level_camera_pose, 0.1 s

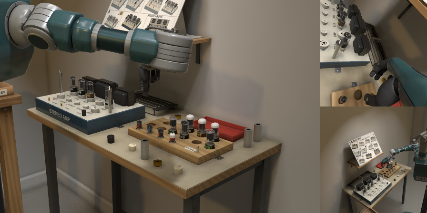R -51 403 1433, 0 100 0, -5 0 100, 41, tips 15 19 124, 24 75 125, 6 75 125, -10 40 66, -22 39 59. Base. Camera 1361, 0 31 95, 100 -1 0
R487601608500600500495500600041t500500500i500500500m500500500r500500500l500500500 B500500500

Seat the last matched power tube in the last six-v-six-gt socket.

R497602599501600500492500600041t499499500m499500500r500501499l500500499
